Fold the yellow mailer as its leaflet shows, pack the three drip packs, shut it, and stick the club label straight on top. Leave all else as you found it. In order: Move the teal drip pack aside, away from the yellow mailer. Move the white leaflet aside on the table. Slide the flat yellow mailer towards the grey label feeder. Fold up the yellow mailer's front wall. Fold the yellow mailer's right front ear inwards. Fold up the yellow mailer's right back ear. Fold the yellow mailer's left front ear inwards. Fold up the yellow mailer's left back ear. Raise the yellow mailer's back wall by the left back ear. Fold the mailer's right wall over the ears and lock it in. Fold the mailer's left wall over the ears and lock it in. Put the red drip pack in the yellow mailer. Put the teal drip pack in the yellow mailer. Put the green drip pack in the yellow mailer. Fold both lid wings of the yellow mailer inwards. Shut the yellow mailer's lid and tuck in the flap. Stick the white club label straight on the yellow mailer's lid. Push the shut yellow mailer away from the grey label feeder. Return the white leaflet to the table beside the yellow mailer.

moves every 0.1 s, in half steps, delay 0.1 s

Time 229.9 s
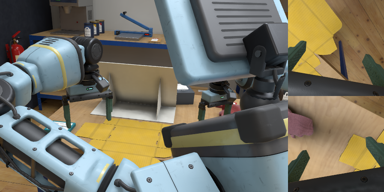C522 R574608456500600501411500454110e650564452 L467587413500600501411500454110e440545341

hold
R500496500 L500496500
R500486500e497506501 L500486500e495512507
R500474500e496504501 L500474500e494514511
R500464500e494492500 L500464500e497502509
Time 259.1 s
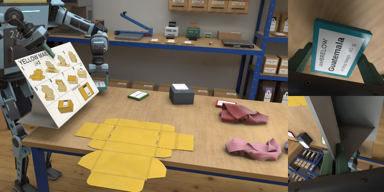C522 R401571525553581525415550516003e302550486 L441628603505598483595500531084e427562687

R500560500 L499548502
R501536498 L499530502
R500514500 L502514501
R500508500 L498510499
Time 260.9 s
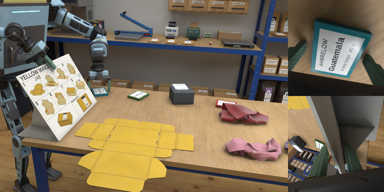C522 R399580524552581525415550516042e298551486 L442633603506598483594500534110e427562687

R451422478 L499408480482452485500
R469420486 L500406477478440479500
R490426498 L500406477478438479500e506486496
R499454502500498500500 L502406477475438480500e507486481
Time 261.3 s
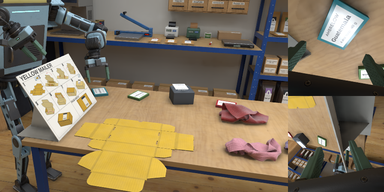C522 R391565520553581525415550516050e293545484 L441615599522595477579496561110e428560689

R502484501 L503412480476444483500
L500444487485464488500
L499482496495486496500
hold
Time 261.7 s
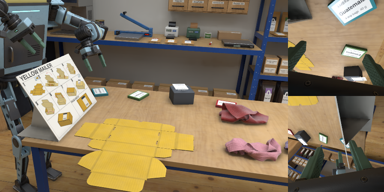C522 R391559520552581525415550515050e294543484 L441598595544586475550500587110e429558685

hold
L500500500
hold
hold
B499502498
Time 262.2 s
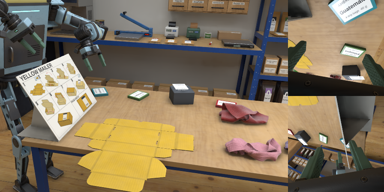C522 R391559520552581525415550515050e294543484 L441598595544587475549500587110e429558685

B498505496
B498509494
B497511492
B496514490
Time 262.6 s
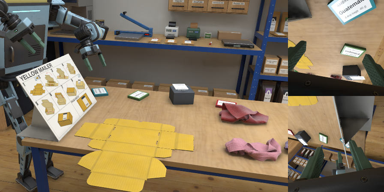C522 R390559522553581524415550517050e293543487 L442598596543587474551500586110e431558686

B496516488
B495518486
B494521484
B493523482
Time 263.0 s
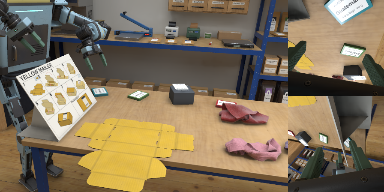C522 R388559527554581522416550520050e289543496 L443598599542587473554500584110e436558689

B493525481
B493528479
B492530477
B491532476
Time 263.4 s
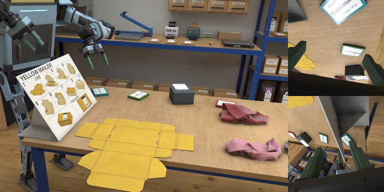C522 R385559533555581519417550525050e286543506 L444598602540587471559500581110e440558692

B491533475
B491534474
B491535473
B490537472
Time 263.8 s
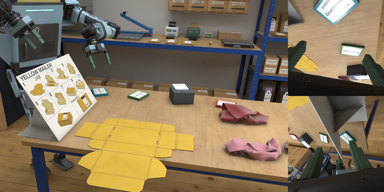C522 R381559544556581514420550532050e279543528 L446598608538587467566500575110e452558698

B490538471
B490539471
B490539471
B489540470
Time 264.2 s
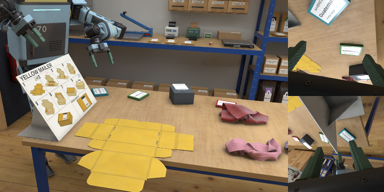C522 R379559555558581509423550539050e276543548 L449598613535587464572500569110e463558702

R500500500 B489540470
B489540469
B490540469
B490540470
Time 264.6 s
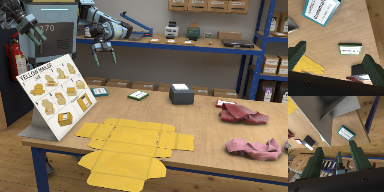C522 R377559567558581504427550546050e274543569 L452598618531587461578500562110e474558705

B490540470
B490538471
B490537472
B490536473
